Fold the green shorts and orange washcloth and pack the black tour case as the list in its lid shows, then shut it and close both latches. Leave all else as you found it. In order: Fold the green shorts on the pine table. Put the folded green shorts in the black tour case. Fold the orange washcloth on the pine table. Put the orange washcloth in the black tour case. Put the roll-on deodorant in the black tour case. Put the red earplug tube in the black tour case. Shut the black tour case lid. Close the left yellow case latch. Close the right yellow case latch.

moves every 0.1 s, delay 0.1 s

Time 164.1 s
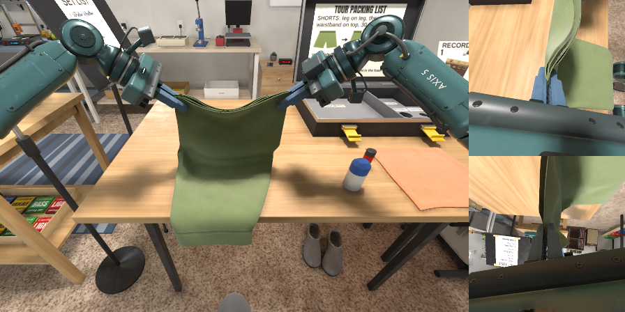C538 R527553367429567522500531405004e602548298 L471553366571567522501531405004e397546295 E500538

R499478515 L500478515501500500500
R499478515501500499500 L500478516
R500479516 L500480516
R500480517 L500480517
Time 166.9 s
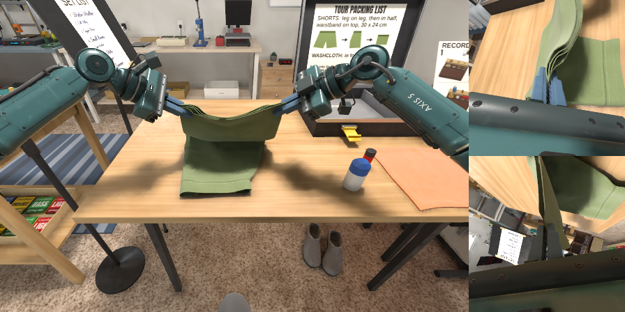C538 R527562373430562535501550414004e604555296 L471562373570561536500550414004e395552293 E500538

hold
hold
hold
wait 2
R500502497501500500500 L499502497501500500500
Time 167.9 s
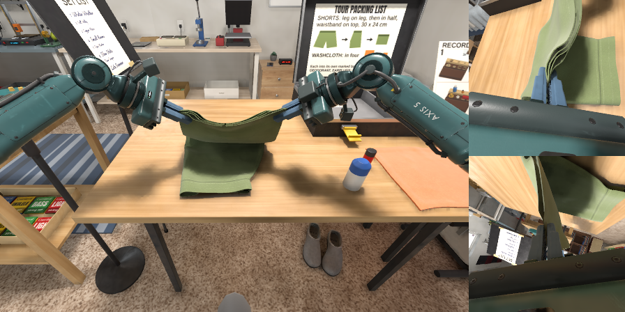C538 R527565369430561536501552415004e606556293 L471564369570561537500552415004e392554291 E500538

R500514487502500501500 L499514486
R500514488502500500500 L499514487502500500500
R500514488502500500500 L500514488503500500500
R500514488503500500500 L500515488503500500500
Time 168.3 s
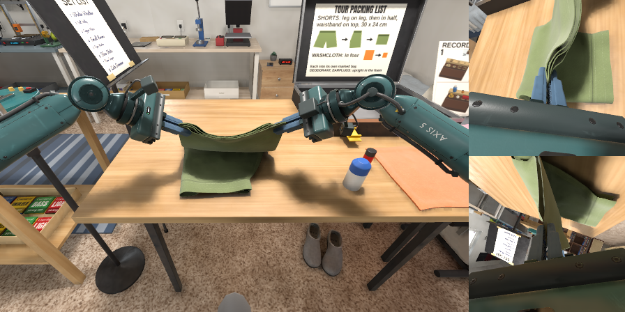C538 R527570364429559539500555416004e611560288 L471570364570559540500555417004e388557286 E500538

R500515489503500500500 L500515488503500500500
R500515489502500500500 L500515489
R500516490502500500500 L500515489502500500500
R501516490502500500500 L500515490
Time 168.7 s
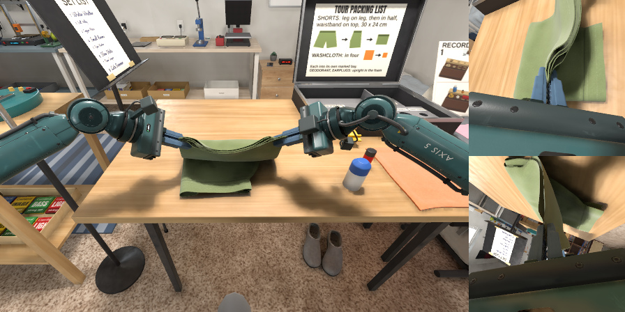C538 R527577359429558541500558418004e614563284 L471577359570558542500558419004e384560281 E500538

R501516490502500500500 L500516489502500500500
R500516490502500500500 L500517490502501500500
R500517491502500500500 L499517491502500499500e494502490
R500517492502500500500 L500516492502500500500
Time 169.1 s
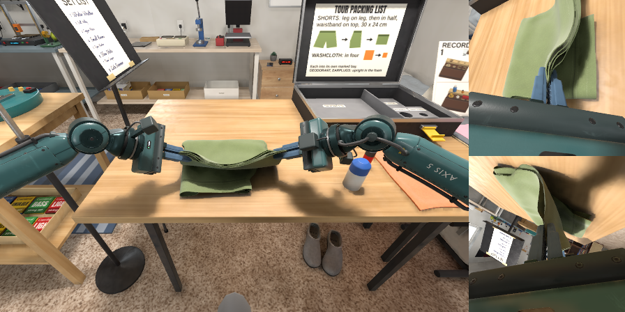C538 R527585354429556542500561420004e617566278 L471585354570556543500561420004e381562275 E500538

R501518492502500500500 L500517491502500500500
R500518492 L500518492
R500517494 L500517494
R500514496 L500514495
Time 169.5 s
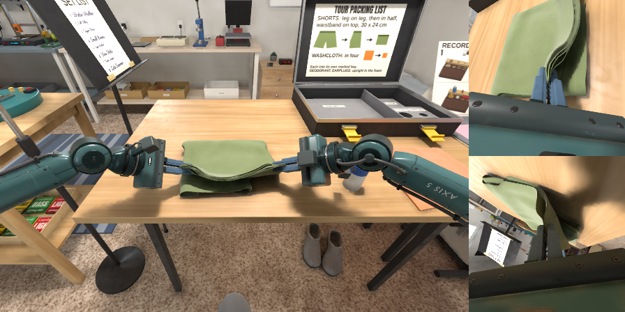C538 R527592351429556543501562421004e619568275 L471592351570556544500562421004e380564273 E500538

R500510497 L500510497
R500505498 L500505498
hold
hold
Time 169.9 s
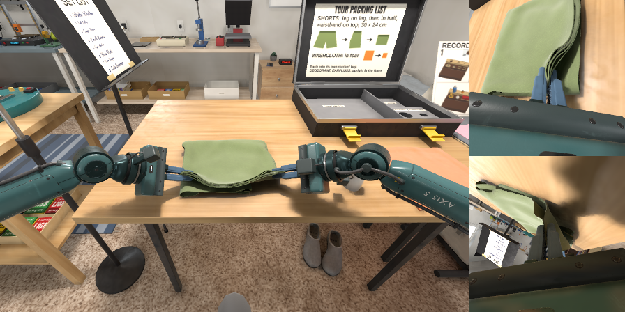C538 R527595350429556543501562421004e619569274 L471595350570556544500562421004e380565272 E500538

hold
R500500499 L500500499
R500500497 L500500498
R500501496 L500501497
R500501497500501500510 L500501498500500500510
R500501498500500500506 L500501499500500500506
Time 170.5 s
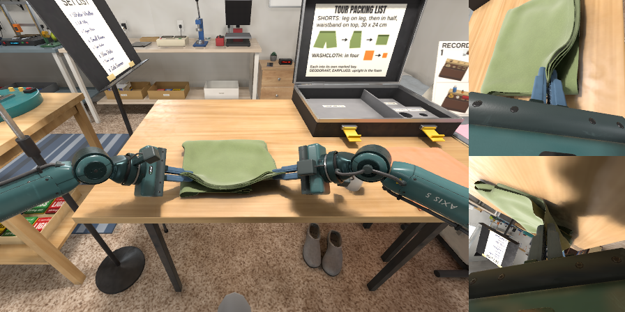C538 R527595349429556543501562421004e620569273 L471595349570556544500562421004e380565271 E500538

R500500499 L500500499
hold
hold
hold
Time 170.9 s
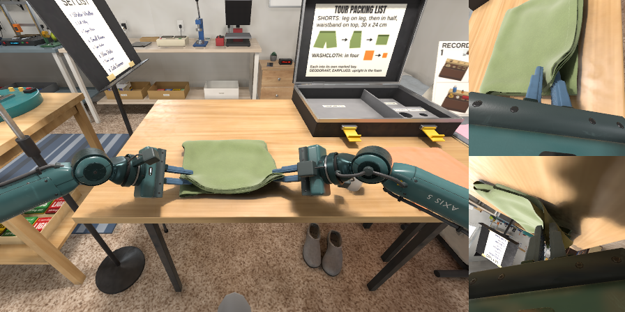C538 R527596348429556543501562421010e620569273 L471596348570556544500562421014e379565271 E500538

hold
hold
R500500500500500500510 L500500500500500500510
hold
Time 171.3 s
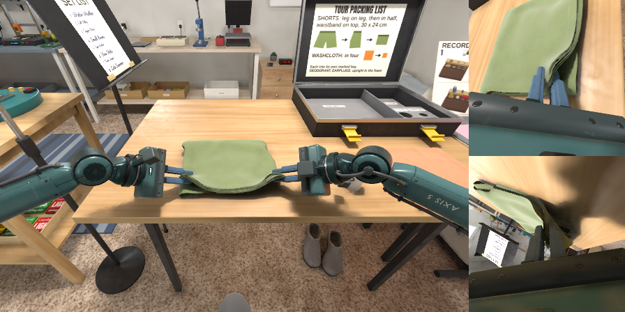C538 R527595348429556543501562421010e620569273 L471596348570556544500562421010e379565271 E500538

hold
hold
R500500500500500500510 L500500500500500500510
hold
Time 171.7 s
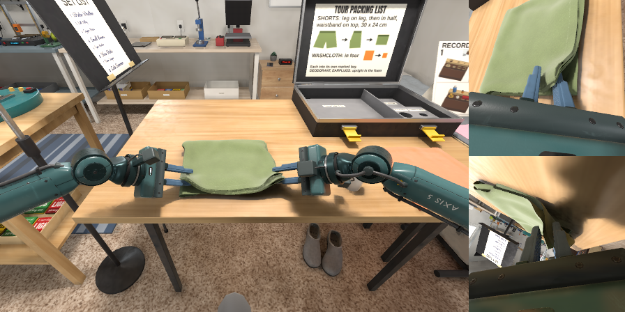C538 R527595348429556543501562421020e620569273 L471596348570556544500562421020e379565271 E500538

hold
hold
R501500500 L499500500
R504498498 L496498498
R508496495 L492496495
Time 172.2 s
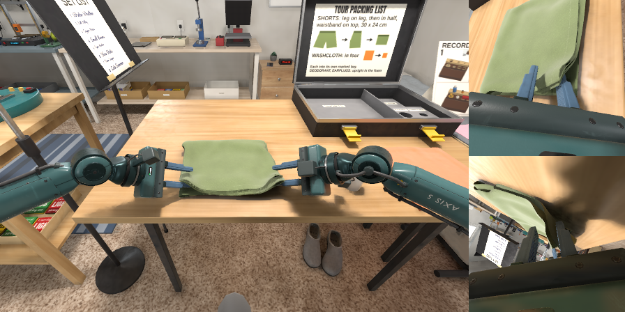C538 R528595348429556543501562421030e620569273 L471595348570556544500562421030e379565271 E500538

R511495493 L490495493
R511494493 L489495493
R512488493 L488491493
R514481491 L486487491
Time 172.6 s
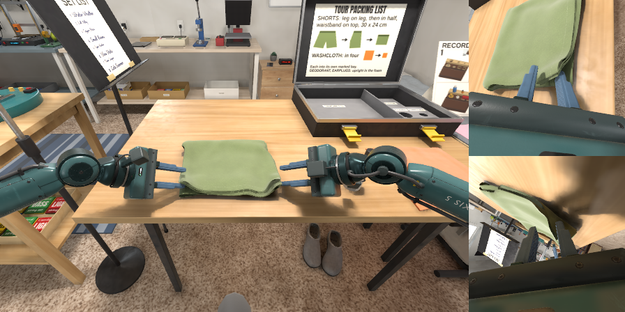C538 R532593346429556543501562421030e623567269 L466593345570556544500562421030e377563267 E500538

R516477491 L485484491
R514479491 L486485491500500500503
R509487494 L491489496498497499500
R503494496500500501505 L497494501497494498504
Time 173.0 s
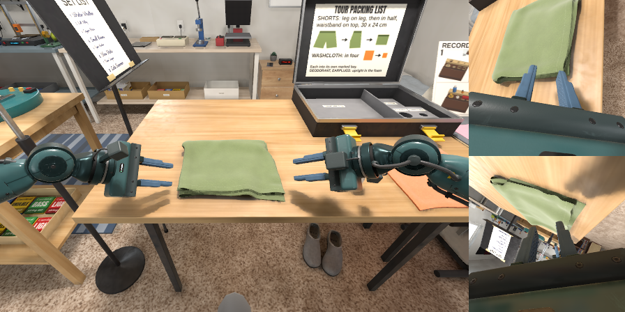C538 R538584342429556543501562421030e627562264 L460587342570556545501562421033e373558261 E500538

R500497497 L499496506495489498500
R500497496501500500507 L498495507493485497504
R501496495 L498493507492484497500
R501496495502500500503 L499493507492484497505
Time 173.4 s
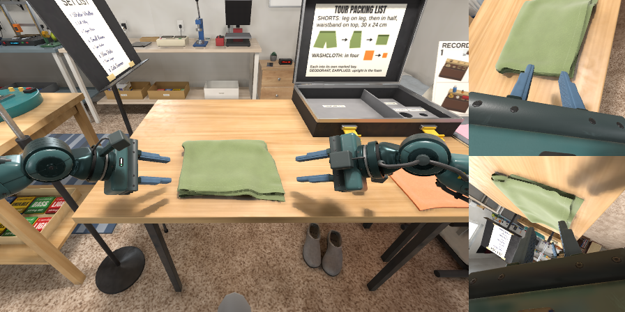C538 R538583340429555544500563422037e628560262 L459585344564557552518555418041e373557261 E500538

R500497495 L499493507493484497500
R500497495501500500503 L498493507493483497505
R501496495501500500500 L497493507492483496500
R501496495501500500504 L498493506492483496504
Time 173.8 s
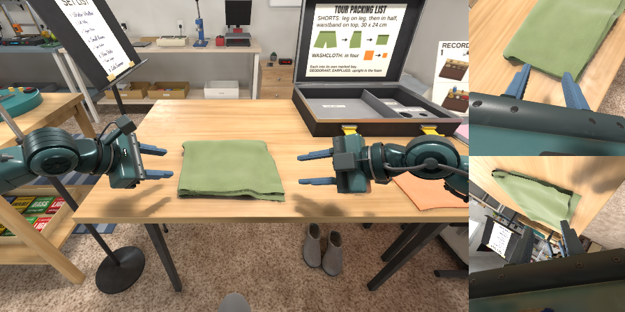C538 R539581338429554545500564423043e629559260 L458582347553561560540544420051e374557264 E500538

R500496494501500500500 L499493506492484497500
R500496495502500500503 L498494506493484497505e506497513
R501496495 L498494506493483497500e507498514
R501496495501500500503 L498493506492483497505
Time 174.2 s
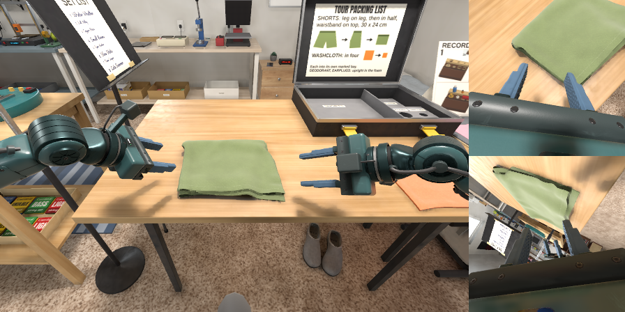C538 R539579336429553546500566425050e630557258 L458579350541565564561533428060e376557269 E500538

R500496495501500500500 L498494506492484496500
R500497495501500500503 L498494506492484497504
R500496495502500500500 L498494505492484497500
R501496495502500500503 L498494505493483497505
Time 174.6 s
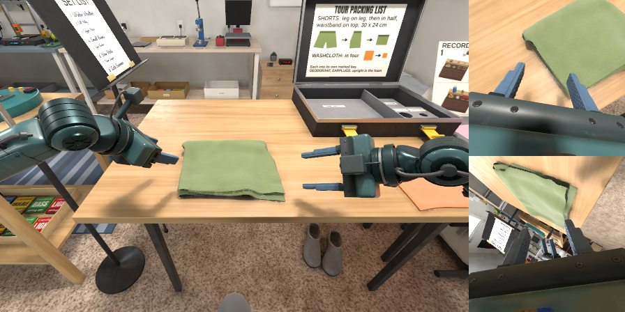C538 R539578333429552547500567426056e631556256 L457576352528571565578522442069e380557276 E500538

R501497495 L498494505493483497500
R501497494501500500503 L498494505492484497505
R500496495 L498494505492484497500
R500496495501500500503 L498494505493484497504
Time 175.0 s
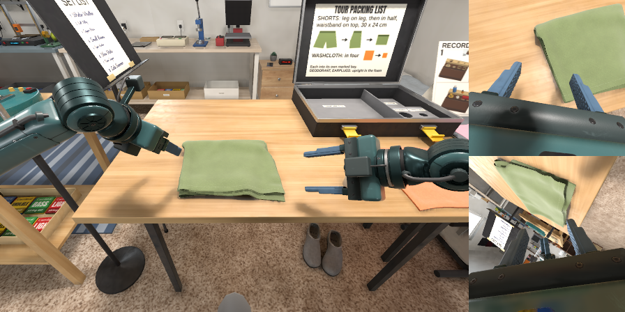C538 R539576331429551548500569427062e632554254 L456573354516577562591512461079e385557283 E500538

R500496495501500500500 L499493505493484497500
R501496495501500500503 L499493504493484497505
R501496495501500500500 L498493504493484497500
R501497495501500500500 L498494504493484497500
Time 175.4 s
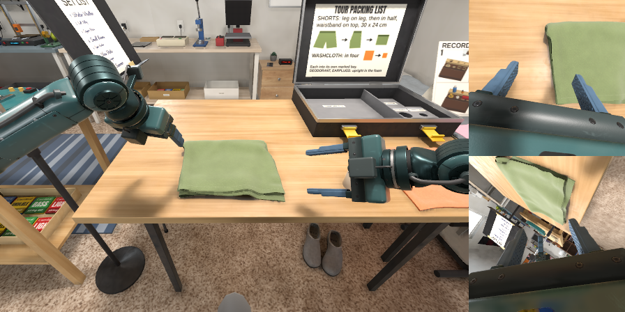C538 R540574329429551549500570428068e633552252 L455570356506583556599505483088e392555290 E500538

R500497496501500500500 L499495503494487497500
R500498497501500500500 L500497502496492498500e506493506
L500498501498496499500
L499500500499498500503
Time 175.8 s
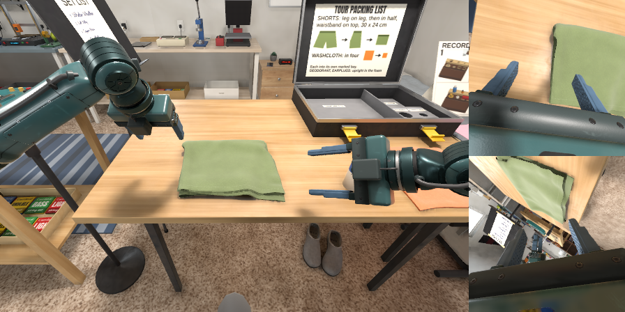C538 R540573328429550550500571429068e634551250 L455569357500586550600500500088e396552294 E500538

hold
hold
hold
hold
R500500500500499497500 L503500503
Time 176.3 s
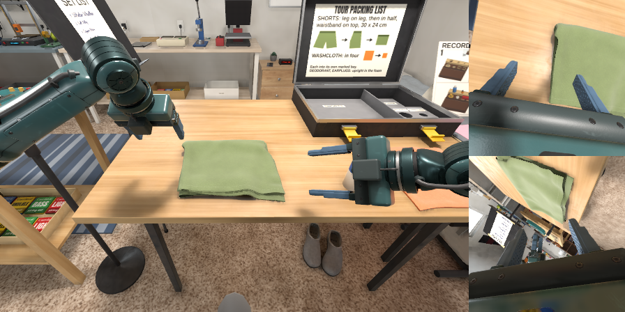C538 R540573328429550550500571429068e634551250 L455569357499587550600500501091e396552295 E500538

R501500499500499494500 L507500506
R502499499500498490500 L511500510501501500503
R503499499500497487500 L514500513502500500504
R504498498500497485500 L515501515502500500500
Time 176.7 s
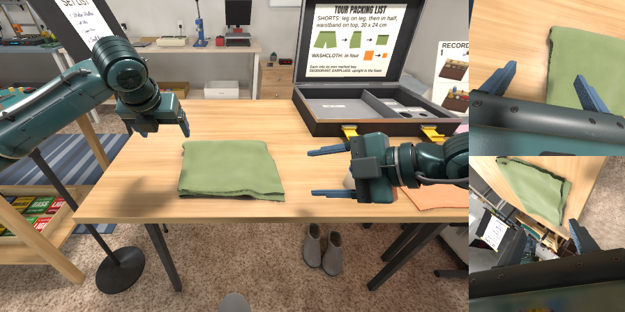C538 R540573327434557548510570429068e633551252 L458569360500586551600500500095e399552296 E500538

R505498498500498485500 L515502515501500500503
R506498497500498485500 L514503514501500500500
R507499497500497485500 L515503515502500500500
R507498496499497485500 L514503515
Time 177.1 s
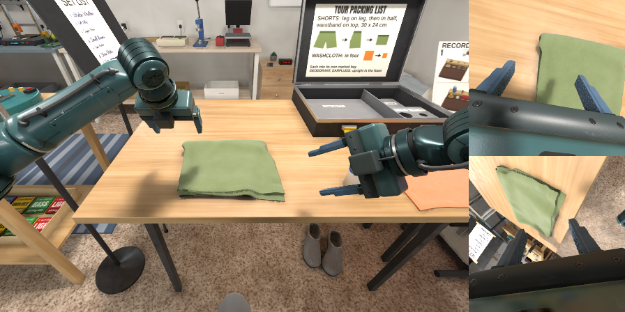C538 R543572326447571546527566430068e631552258 L464570367499585552600500500098e405552301 E500538

R508498496499497485500 L514503515502500500504
R509498496500497485500 L514503515
R510497496500497485500 L514504515
R511496496500497485500 L514504515502500499500
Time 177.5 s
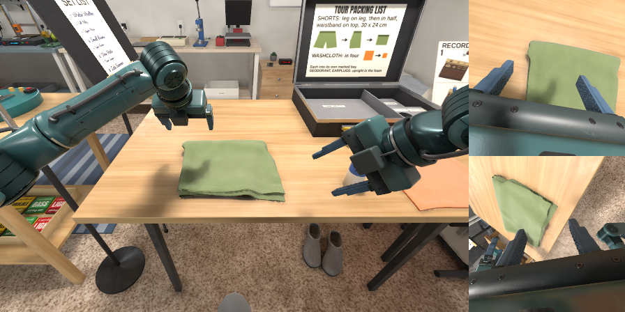C538 R547571325462581544544558432068e629552265 L470571373499584554600501501102e412552304 E500538

R511497496500497485500e494491513 L514505515502500499504
R511497495500498485500 L514505515502500500500
R511496495500498485500 L513505515
R512495495500497485500 L513505515
